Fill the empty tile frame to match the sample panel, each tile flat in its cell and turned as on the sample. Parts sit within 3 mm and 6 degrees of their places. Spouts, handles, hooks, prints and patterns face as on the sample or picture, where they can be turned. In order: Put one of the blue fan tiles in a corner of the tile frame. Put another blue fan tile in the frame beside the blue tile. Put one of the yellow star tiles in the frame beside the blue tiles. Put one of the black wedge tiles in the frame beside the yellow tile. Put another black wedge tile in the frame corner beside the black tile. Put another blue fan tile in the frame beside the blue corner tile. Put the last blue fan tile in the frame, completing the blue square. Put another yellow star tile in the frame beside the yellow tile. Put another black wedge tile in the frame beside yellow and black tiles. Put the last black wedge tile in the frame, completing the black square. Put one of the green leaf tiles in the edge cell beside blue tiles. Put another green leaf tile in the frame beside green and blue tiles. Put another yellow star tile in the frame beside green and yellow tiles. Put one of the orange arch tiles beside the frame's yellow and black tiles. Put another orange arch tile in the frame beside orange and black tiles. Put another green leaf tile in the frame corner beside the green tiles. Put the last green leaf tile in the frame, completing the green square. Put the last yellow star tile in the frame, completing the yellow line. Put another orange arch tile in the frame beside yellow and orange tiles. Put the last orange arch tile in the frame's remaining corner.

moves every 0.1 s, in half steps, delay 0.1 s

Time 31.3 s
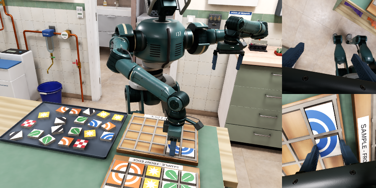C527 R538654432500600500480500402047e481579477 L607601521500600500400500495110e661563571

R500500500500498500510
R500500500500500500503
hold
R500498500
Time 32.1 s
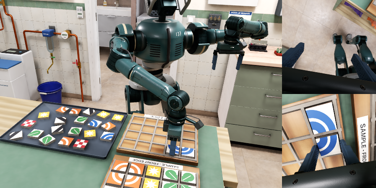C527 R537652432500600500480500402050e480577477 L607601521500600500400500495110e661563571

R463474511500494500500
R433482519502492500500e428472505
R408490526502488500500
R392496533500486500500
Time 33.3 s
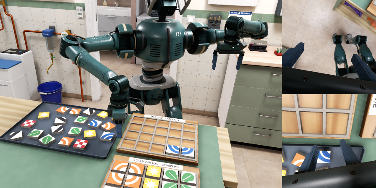C527 R478647450501600500509500400050e422571500 L607601521500600500400500495110e661563571

R386502536502486502500
R400502531500488500500
R421502523500490500500
R451500513500492502500
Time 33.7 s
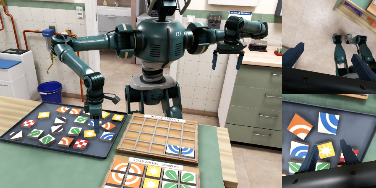C527 R456647457501600499519499402050e409576516 L607601521500600500400500495110e661563571

R474500508
R490500503
R496500500502500500500
hold
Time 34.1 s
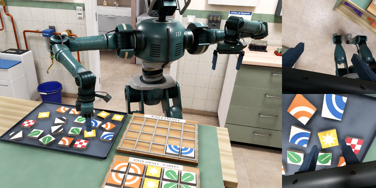C527 R450647458500600500522500402050e408577518 L607601521500600500400500495110e661563571

R502500500500500500500
hold
hold
R500508500500500500508
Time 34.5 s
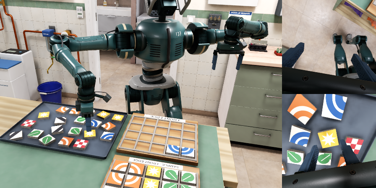C527 R451647458500600500522500402050e408577518 L607601521500600500400500495110e661563571

R502518500
R502528500
R502534502
R500534502
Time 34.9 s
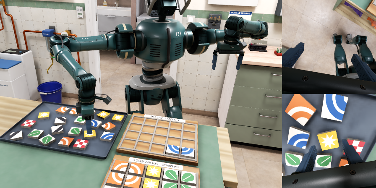C527 R451651458500600500522500402058e409577517 L607601521500600500400500495110e661563571

R500528500
R500520500
R502514500
hold
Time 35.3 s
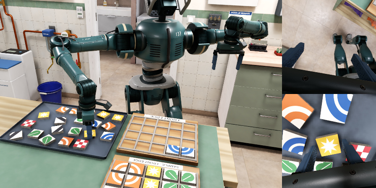C527 R451657458500600500522500402058e409578516 L607601521500600500400500495110e661563571

R500502500
hold
hold
R500500500500500500480
hold
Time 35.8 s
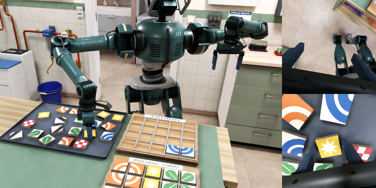C527 R451657458500600500522500402056e409578516 L607601521500600500400500495110e661563571

hold
hold
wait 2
R500498500
R500492500
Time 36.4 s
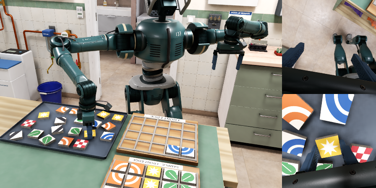C527 R451657458500600500522500402047e409578516 L607601521500600500400500495110e661563571

R500482500
R502470500
R512464497
R526462492500504500500e509484487
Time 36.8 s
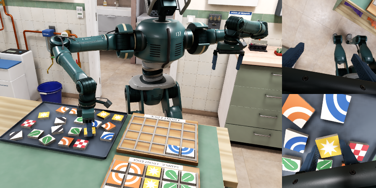C527 R452652458500600500522500402047e409577517 L607601521500600500400500495110e661563571

R551466483500508500500
R576476473500514500500
R596490467500516500500
R608496463500518500500
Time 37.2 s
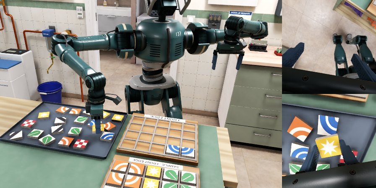C527 R466647453500600500513500401047e416573506 L607601521500600500400500495110e661563571

R614498462498518500500
R614500462498518498500e582484430
R614500464500520498500
R612498462500520500500
